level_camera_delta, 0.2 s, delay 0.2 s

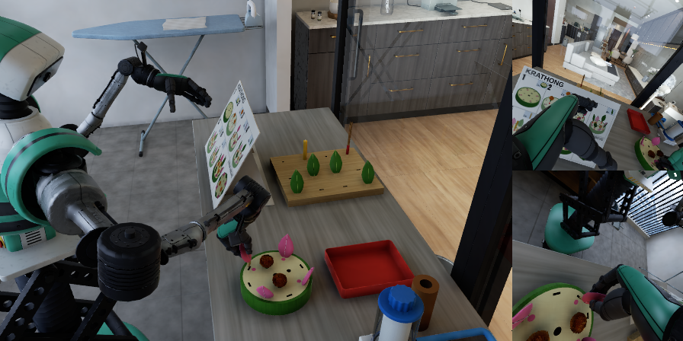R -49 768 830, 36 92 15, -88 29 37, 3, tips 15 37 124, 24 54 126, 6 55 125, -10 42 58, -22 42 52. L -206 543 1215, 48 51 -71, -82 -2 -57, 96, tips 15 12 123, 21 -106 124, 4 -106 125, -13 -107 122, -28 -104 102. Base. Camera 867, -1 54 84, 100 3 0

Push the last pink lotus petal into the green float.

R500506500500500500497t502508498i499495498m500496498r500500500l500500500 L499500500500500500500 B500500500
